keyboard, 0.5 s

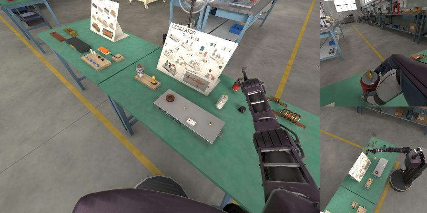R 466 480 527, -12 67 73, 99 1 16, 22, tips 12 15 104, 12 63 105, 5 37 55, -8 33 50, -17 33 45. Base. Head 11 54. Camera 1400, 0 81 59, 100 0 0

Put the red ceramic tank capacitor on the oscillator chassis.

> a57 r76 s25 q18 x15 thumb 1 9 -2 index 1 -9 -3 middle 0 1 -1 ring 0 1 -2 little 0 1 -1
